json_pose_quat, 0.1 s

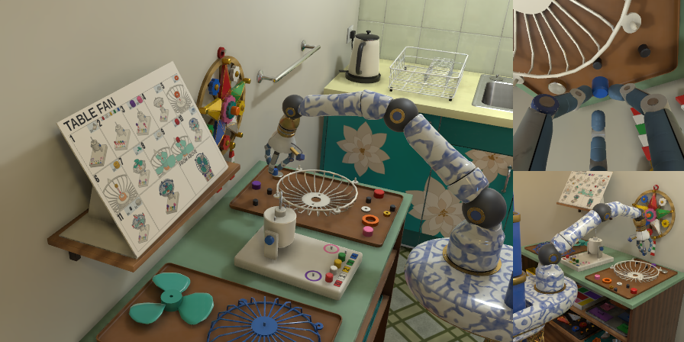R 721 -122 123, 28 -14 -95, 82 56 16, 27, tips 0 -17 148, 18 12 148, -22 12 147. Base. Camera 114 1444 1007, 35 -81 -47, -91 -40 2
{"arm": {"position": [0.721, -0.122, 0.123], "rotation": [0.158, 0.471, 0.868, 0.006], "gripper": 0.027, "thumb": [0.000, -0.017, 0.148], "index": [0.018, 0.012, 0.148], "middle": [-0.022, 0.012, 0.147]}, "base": [0.000, 0.000, 0.000]}

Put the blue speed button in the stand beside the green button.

{"arm": {"position": [0.678, -0.075, 0.133], "rotation": [0.161, 0.576, 0.801, -0.017], "gripper": 0.024, "thumb": [0.000, -0.015, 0.148], "index": [0.017, 0.010, 0.148]}}
